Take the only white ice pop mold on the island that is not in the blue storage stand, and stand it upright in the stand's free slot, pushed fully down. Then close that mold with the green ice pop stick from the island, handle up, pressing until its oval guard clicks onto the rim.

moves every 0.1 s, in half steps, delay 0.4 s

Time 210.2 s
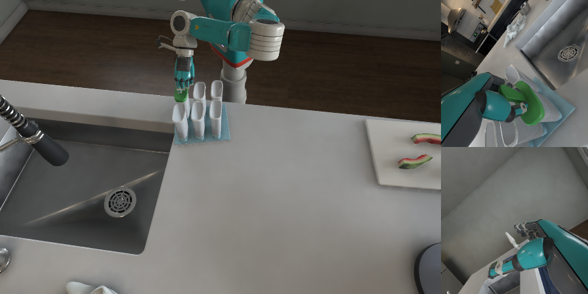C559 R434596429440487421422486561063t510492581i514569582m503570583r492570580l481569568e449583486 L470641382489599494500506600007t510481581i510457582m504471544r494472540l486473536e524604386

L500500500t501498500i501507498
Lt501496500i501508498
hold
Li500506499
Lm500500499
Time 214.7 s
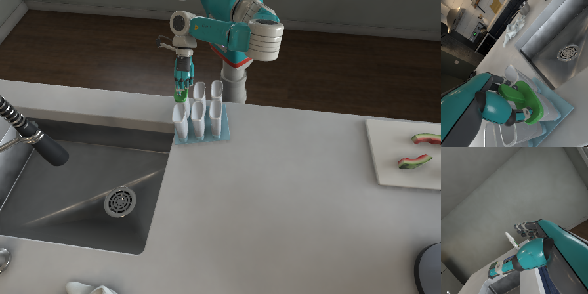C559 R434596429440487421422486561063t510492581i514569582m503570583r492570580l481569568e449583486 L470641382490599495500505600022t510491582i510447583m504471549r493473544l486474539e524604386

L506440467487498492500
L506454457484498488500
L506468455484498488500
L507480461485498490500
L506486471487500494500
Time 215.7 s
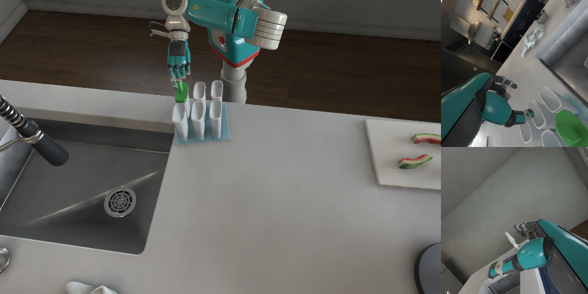C559 R434596429440487421422486561063t510492581i514569582m503570583r492570580l481569568e449583486 L472621369500598480499520598026t510494582i510445583m504471549r493473544l486474539e524598389

hold
hold
hold
hold
hold
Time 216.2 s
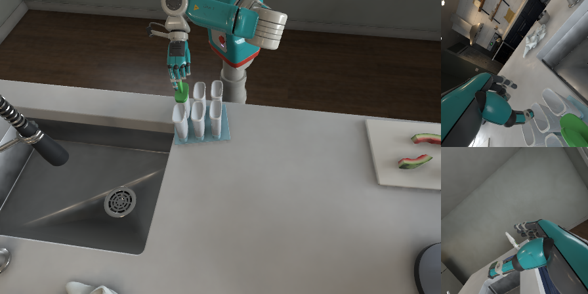C559 R434596429440487421422486561063t510492581i514569582m503570583r492570580l481569568e449583486 L472620369500598479499521598026t510494582i510445583m504471549r493473544l486474539e524598389

hold
hold
hold
hold
hold
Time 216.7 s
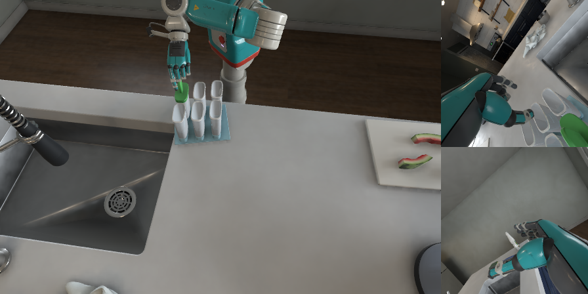C559 R434596429440487421422486561063t510492581i514569582m503570583r492570580l481569568e449583486 L472620369500598479499521598026t510494582i510445583m504471549r493473544l486474539e524598389

done
